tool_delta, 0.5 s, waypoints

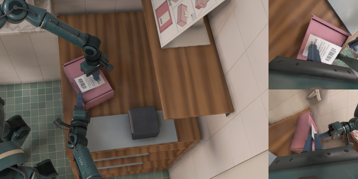R -86 1297 532, -3 20 98, 10 -97 21, 9. L -23 1312 640, 9 98 -16, -76 -3 -65, 0. Base. Camera 2156, 10 91 41, 99 -11 0

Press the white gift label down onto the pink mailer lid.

R498499502500500500501 L499500504500500500502 B500500500
